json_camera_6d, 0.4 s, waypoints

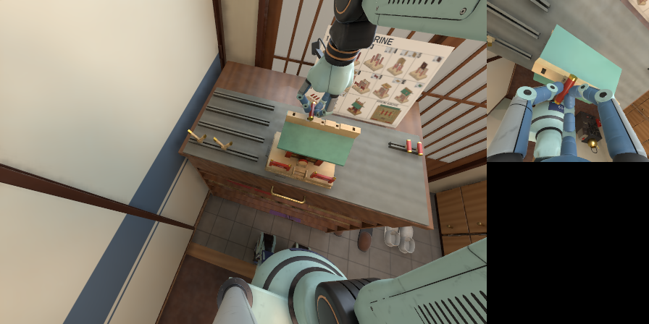R 196 -144 483, 5 43 90, 95 25 -17, 6, tips 0 -16 146, 6 6 143, -5 6 143. Base. Camera 641, 0 -42 -91
{"arm": {"position": [0.196, -0.144, 0.483], "rotation": [0.301, -0.866, 0.399, 0.952, 0.253, -0.170], "gripper": 0.006, "thumb": [0.000, -0.016, 0.146], "index": [0.006, 0.006, 0.143], "middle": [-0.005, 0.006, 0.143]}, "base": [0.000, 0.000, 0.000]}

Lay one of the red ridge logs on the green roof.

{"arm": {"position": [0.196, -0.143, 0.485], "rotation": [0.309, -0.866, 0.392, 0.950, 0.263, -0.168], "gripper": 0.000, "thumb": [0.000, -0.001, 0.138], "index": [-0.005, -0.004, 0.134], "middle": [0.006, -0.004, 0.134]}, "base": [0.000, 0.000, 0.000]}
